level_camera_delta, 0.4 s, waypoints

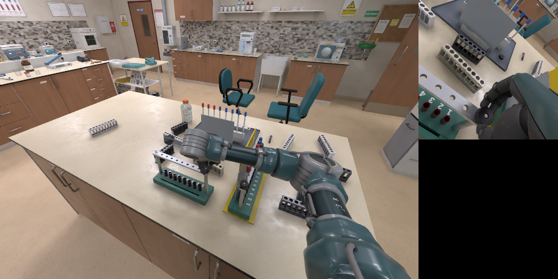R -13 473 465, -1 100 0, 40 1 92, 20, tips 14 29 124, 24 65 125, 6 63 124, -10 42 56, -22 42 51. Base. Head -29 35. Camera 657, 0 58 81, 100 0 0

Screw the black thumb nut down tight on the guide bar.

R500501500500497500510t499493500i500506500m500506500r500499502l501499500 B500500500 E501499
